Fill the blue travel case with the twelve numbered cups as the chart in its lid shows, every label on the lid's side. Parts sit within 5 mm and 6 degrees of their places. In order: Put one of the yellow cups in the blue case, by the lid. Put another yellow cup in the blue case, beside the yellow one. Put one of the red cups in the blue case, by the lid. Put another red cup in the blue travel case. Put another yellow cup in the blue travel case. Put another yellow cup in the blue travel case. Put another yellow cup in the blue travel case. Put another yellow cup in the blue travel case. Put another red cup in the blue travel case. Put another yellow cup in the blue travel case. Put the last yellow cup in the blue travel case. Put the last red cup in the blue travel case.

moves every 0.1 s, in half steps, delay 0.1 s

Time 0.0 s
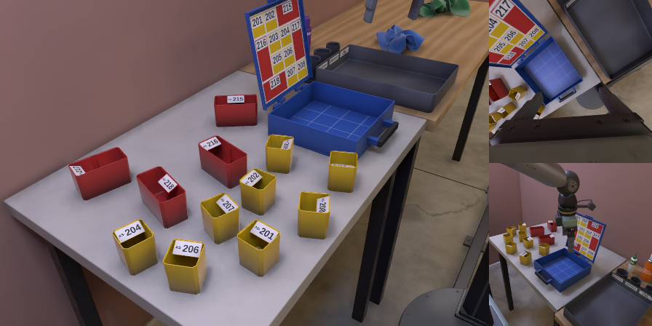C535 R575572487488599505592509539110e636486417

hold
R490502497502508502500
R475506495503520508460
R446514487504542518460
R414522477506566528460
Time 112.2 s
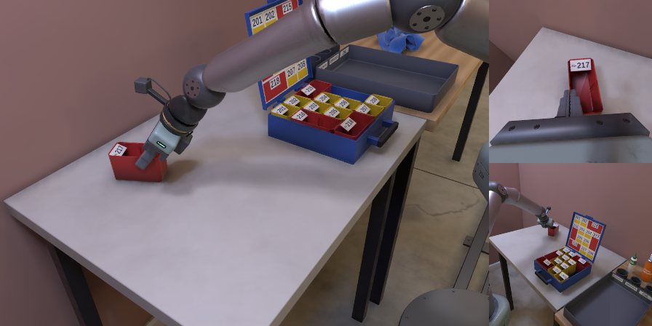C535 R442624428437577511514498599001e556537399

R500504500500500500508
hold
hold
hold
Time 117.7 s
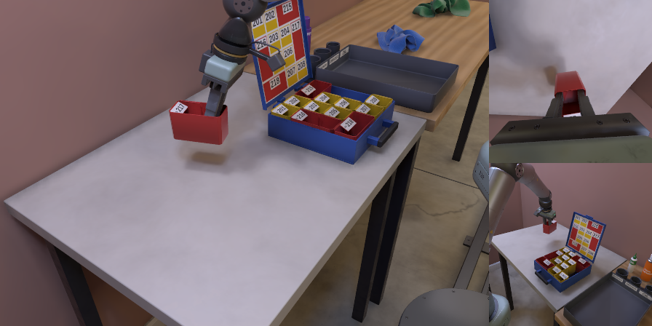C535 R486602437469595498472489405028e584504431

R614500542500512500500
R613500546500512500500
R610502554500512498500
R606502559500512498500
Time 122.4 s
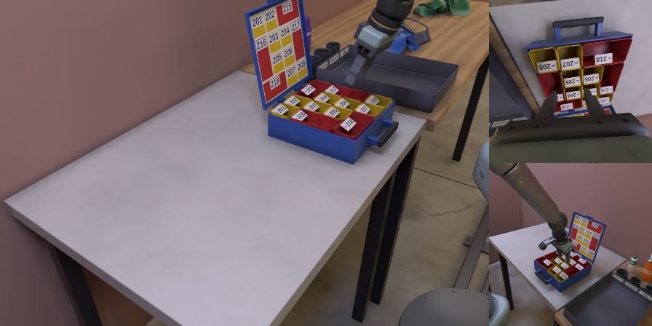C535 R554602478467594510442489419061e626487429

R420446430503500506540
R420446428501500508521
R420450430501500508500
R423458435501500506500
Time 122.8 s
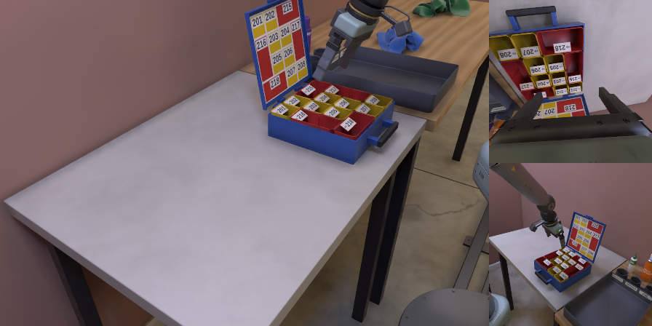C535 R537590462463592512443487419110e627486424

R428470445501500506500
R449484462
R471492480
R489498491500500502500
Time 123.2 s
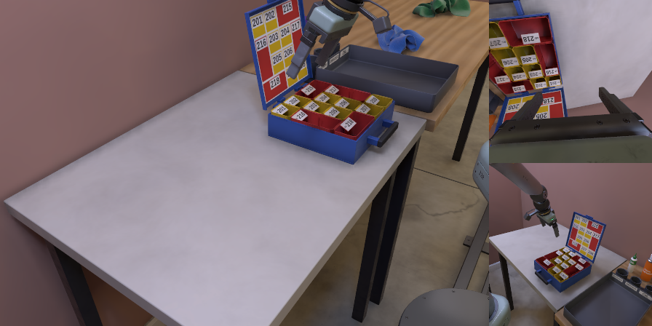C535 R525585454461591513443487419110e624487424

hold
R500500500
hold
hold
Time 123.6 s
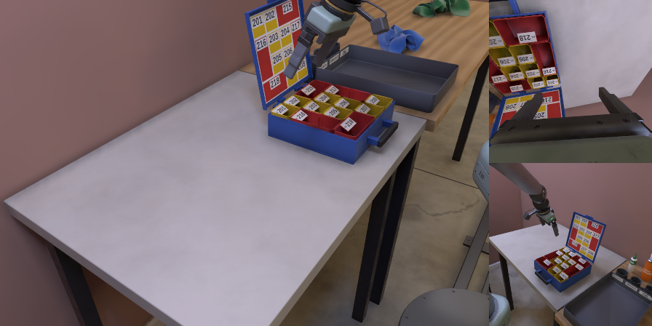C535 R525585453460591513443486419110e623487424

hold
hold
hold
hold
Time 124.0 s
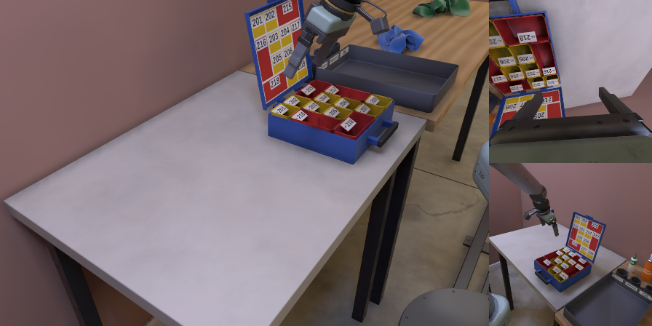C535 R525585453460591513443486419110e623487424

hold
hold
hold
hold
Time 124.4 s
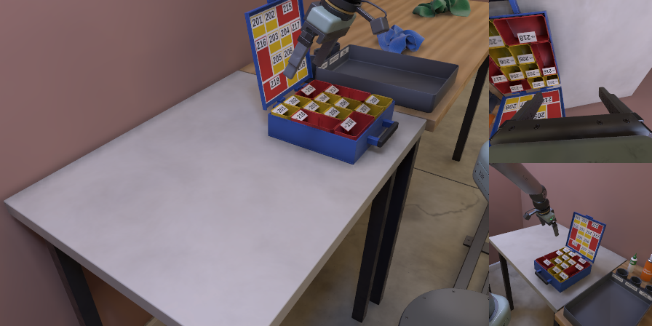C535 R525585453460591513443486419110e623487424

done
